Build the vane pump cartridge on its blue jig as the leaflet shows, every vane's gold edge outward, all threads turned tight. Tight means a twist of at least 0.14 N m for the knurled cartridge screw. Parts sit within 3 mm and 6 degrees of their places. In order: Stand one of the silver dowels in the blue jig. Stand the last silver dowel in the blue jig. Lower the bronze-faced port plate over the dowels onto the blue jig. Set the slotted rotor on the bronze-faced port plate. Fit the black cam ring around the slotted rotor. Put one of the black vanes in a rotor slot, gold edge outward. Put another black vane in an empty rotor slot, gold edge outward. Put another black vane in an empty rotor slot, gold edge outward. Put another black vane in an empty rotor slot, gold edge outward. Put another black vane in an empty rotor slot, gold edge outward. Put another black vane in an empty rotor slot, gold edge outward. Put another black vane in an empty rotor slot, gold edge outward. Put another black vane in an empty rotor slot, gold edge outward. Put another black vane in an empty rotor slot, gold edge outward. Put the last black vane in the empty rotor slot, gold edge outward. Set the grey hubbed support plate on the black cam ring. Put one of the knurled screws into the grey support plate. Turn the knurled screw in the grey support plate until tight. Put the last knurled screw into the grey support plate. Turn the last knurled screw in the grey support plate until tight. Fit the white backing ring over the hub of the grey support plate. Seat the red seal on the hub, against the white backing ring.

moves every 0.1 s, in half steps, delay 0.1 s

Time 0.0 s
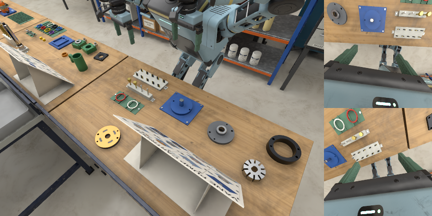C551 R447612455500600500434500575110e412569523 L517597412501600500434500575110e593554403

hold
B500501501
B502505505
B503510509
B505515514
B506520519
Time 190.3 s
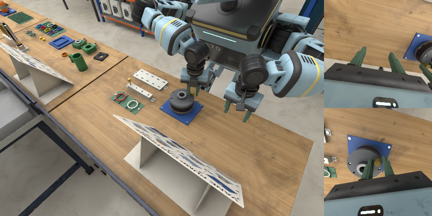C551 R526650391500600500599500487027e476577448 L561639349500600500422500563064e637593344

R500500500500390500500
R500500500500388500500
R500500500500388500500
R500500500500390500500e495520497
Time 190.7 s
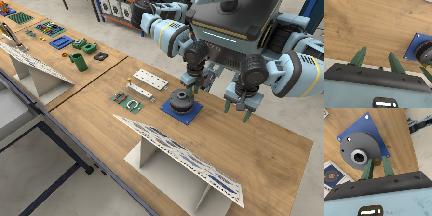C551 R526650391500600500576500565027e473583447 L561639349500600500422500563064e637593344

R500500500500390500500
R500502500501390502500
R500500500501390502500e499514496
R500500500502390499500
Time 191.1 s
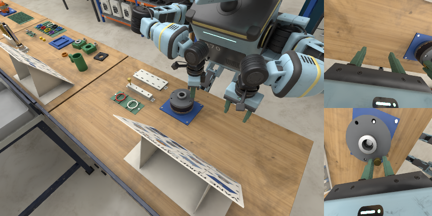C551 R526650391500600500504500600027e472587447 L561639349500600500422500563064e637594344

R500500500502390499500
R500502500500390500500
R500500500500390500500e499510498
R500500500501390502500
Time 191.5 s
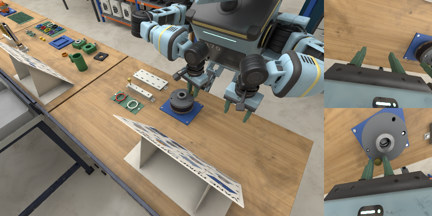C551 R526650391500600500430500571027e471591446 L561639349500600500422500563064e637593344

R500500500501388502500
R500500500502392499500
R500500500502406499500
R500500500500430500473e498502501
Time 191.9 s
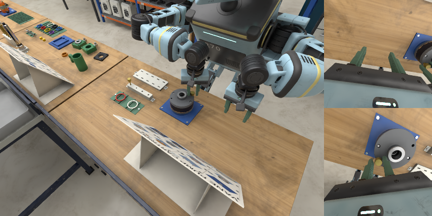C551 R526650391500600500400500497027e470594446 L561639349500600500422500563064e637594344

R500500500498484501500
R503500500500540500500
R503500500500580500500
R503500500500600500500
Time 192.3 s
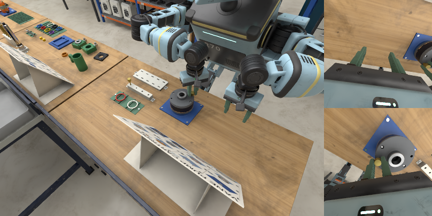C551 R525650391500600500402500482018e470594446 L561639349500600500422500563064e637593344

R503500500500606500500e503482503
R503500500498608501500
R503500500498608501500
R501500502500606500500
